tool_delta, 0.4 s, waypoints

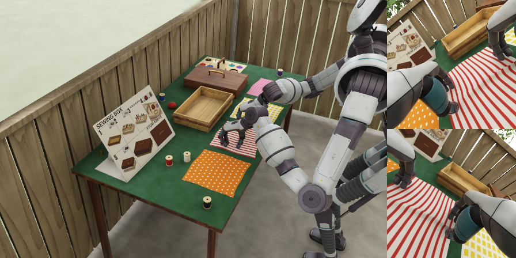R 296 1130 1633, 2 100 0, -88 2 48, 26, tips 21 35 153, 30 81 154, 6 81 155. L 204 1131 1460, 1 100 -1, 88 -1 -47, 40, tips 21 -27 153, 30 -88 155, 6 -88 155. Base. Camera 1158, 0 58 81, 100 -1 0

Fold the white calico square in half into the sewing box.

R500504500500500499529t500484500i500516500m500515500 L501500500499500499519t500509500i500491500m500490500
